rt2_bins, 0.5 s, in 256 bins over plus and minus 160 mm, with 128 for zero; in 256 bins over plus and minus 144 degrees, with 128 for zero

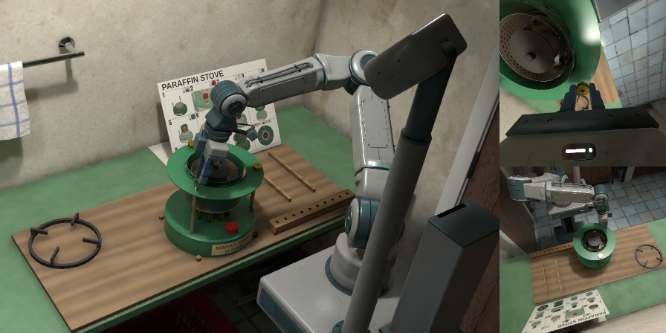R 444 214 272, 7 20 -98, -94 35 1, 24. Base. Camera -630 977 1253, 62 -53 -58, -58 -81 12

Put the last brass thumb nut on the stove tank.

0 132 134 118 128 128 128 208 128 128 128
